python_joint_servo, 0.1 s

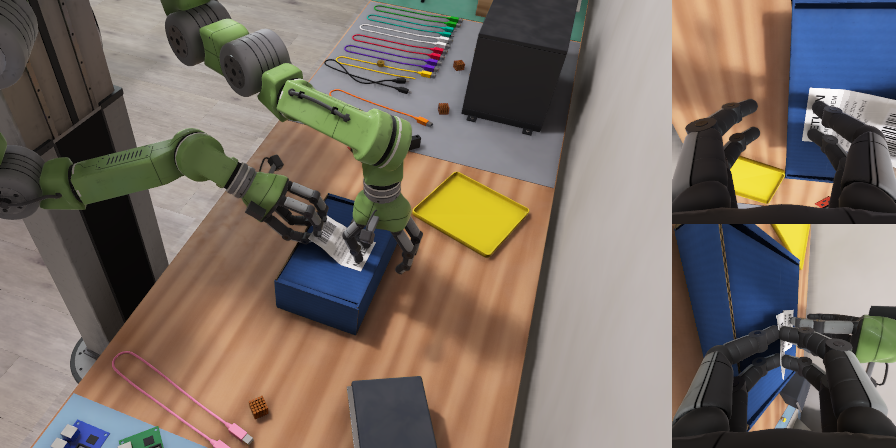R joints -36 -51 63 89 -11 -54 47, 493 1 115, 84 22 -50, 49 7 87, 0, tips 19 -10 142, 18 2 139, -18 2 139, -18 -9 142. L joints -21 24 58 16 36 -115 63, 615 8 97, 9 2 -100, -99 -7 -9, 60, tips 18 39 146, 18 -38 147, -18 -38 146, -18 38 146. Torso joints 740. Base. Camera 827 -660 891, -29 63 -72, 90 44 3
right.servo_j([-0.622, -0.882, 1.103, 1.557, -0.197, -0.944, 0.817])
right.gripper.move(0.000)
right.move_thumb(0.019, -0.010, 0.142)
right.move_index(0.018, 0.002, 0.139)
right.move_middle(-0.018, 0.002, 0.139)
right.move_ring(-0.018, -0.009, 0.142)
left.servo_j([-0.362, 0.426, 1.015, 0.282, 0.622, -2.016, 1.096])
left.gripper.move(0.060)
left.move_thumb(0.018, 0.039, 0.146)
left.move_index(0.018, -0.038, 0.147)
left.move_middle(-0.018, -0.038, 0.146)
left.move_ring(-0.018, 0.038, 0.146)
torso.move(0.740)
base.move(0.000, 0.000, 0.000)

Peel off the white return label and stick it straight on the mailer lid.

right.servo_j([-0.642, -0.920, 1.103, 1.595, -0.215, -0.956, 0.845])
right.move_thumb(0.019, -0.011, 0.143)
right.move_index(0.018, 0.001, 0.140)
right.move_middle(-0.018, 0.003, 0.141)
right.move_ring(-0.018, -0.005, 0.142)
left.servo_j([-0.363, 0.382, 1.010, 0.314, 0.593, -1.971, 1.076])
left.gripper.move(0.062)
left.move_thumb(0.018, 0.040, 0.147)
left.move_middle(-0.018, -0.037, 0.146)
left.move_ring(-0.018, 0.046, 0.148)
torso.move(0.739)
